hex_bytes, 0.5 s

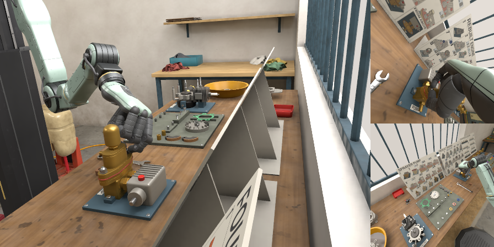R -158 277 634, -23 87 -44, 87 -2 -49, 0, tips 22 41 129, 25 67 131, 8 54 77, -14 51 69. Base. Camera 363, -2 32 95, 100 7 0

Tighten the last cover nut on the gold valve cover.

8077F47FC8547DC88EFFF80580C80080B7F17FD8008008007FD80F7ED800800800
